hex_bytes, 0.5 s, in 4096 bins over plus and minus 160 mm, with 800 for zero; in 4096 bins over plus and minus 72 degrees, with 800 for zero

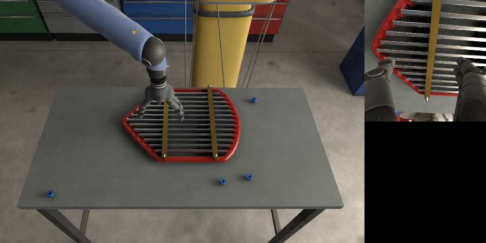R -79 936 716, -1 100 0, 100 1 1, 151, tips 0 -87 178, 15 86 180, -15 86 180. Base. Camera 1881, 1 81 59, 100 -1 0

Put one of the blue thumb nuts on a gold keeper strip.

7747418077FE8017721818008867FF8007757F88007747F8800800800
